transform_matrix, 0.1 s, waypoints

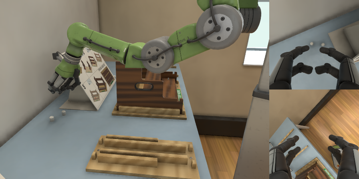R 314 -607 287, 16 -26 -95, -96 18 -21, 82, tips 18 -49 146, 18 49 147, -18 49 147, -18 -49 147. L 583 310 134, 40 17 -90, 13 -98 -13, 26, tips 18 21 137, 18 -21 147, -18 -11 109, -18 11 108. Base. Camera -117 735 458, 56 -74 -38, -79 -61 0
right matrix: -0.225 -0.961 0.158 0.314 -0.948 0.179 -0.264 -0.607 0.226 -0.209 -0.951 0.287; gripper: 0.082; thumb: 0.018 -0.049 0.146; index: 0.018 0.049 0.147; middle: -0.018 0.049 0.147; ring: -0.018 -0.049 0.147
left matrix: 0.907 0.133 0.400 0.583 0.069 -0.983 0.171 0.310 0.415 -0.128 -0.901 0.134; gripper: 0.026; thumb: 0.018 0.021 0.137; index: 0.018 -0.021 0.147; middle: -0.018 -0.011 0.109; ring: -0.018 0.011 0.108
base: 0.000 0.000 0.000

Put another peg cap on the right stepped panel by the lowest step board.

right matrix: -0.225 -0.961 0.157 0.315 -0.948 0.179 -0.264 -0.606 0.226 -0.209 -0.952 0.287; thumb: 0.018 -0.050 0.146; middle: -0.018 0.048 0.147; ring: -0.018 -0.050 0.147
left matrix: 0.887 0.230 0.401 0.602 0.155 -0.965 0.212 0.346 0.436 -0.126 -0.891 0.116; middle: -0.018 -0.012 0.108; ring: -0.018 0.011 0.109
base: 0.000 0.001 0.000
